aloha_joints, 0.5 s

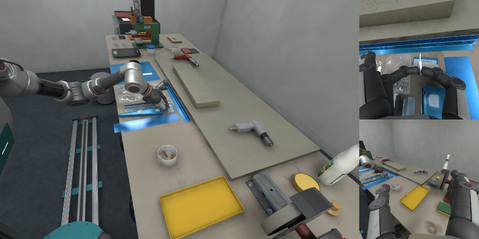R joints -21 45 48 142 -84 49 -114, 403 -305 1191, 81 58 -7, 58 -80 12, 126, tips 0 -75 145, 23 74 147, 0 74 147, -23 74 147. L joints 26 40 -13 110 -156 84 -77, 649 360 928, 69 15 -71, -3 -97 -24, 3, tips 0 13 129, 23 -92 138, 0 -7 131, -23 -92 138. Torso joints 696. Camera 417 -327 1459, 31 68 -66, 93 -35 8
[0.462, 0.689, -0.233, 1.913, -2.728, 1.467, -1.347, 0.02, 0.000, 0.013, 0.129, 0.023, -0.092, 0.138, 0.000, -0.007, 0.131, -0.023, -0.092, 0.138, -0.374, 0.780, 0.836, 2.476, -1.460, 0.849, -1.996, 1.00, 0.000, -0.075, 0.145, 0.023, 0.074, 0.147, 0.000, 0.074, 0.147, -0.023, 0.074, 0.147, 0.696]

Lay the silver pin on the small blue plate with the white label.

[0.450, 0.678, -0.251, 1.875, -2.748, 1.417, -1.347, 0.00, 0.000, 0.012, 0.128, 0.023, -0.092, 0.138, 0.000, -0.004, 0.129, -0.023, -0.092, 0.138, -0.374, 0.780, 0.836, 2.476, -1.459, 0.849, -1.997, 1.00, 0.000, -0.075, 0.145, 0.023, 0.074, 0.147, 0.000, 0.074, 0.147, -0.023, 0.074, 0.147, 0.696]
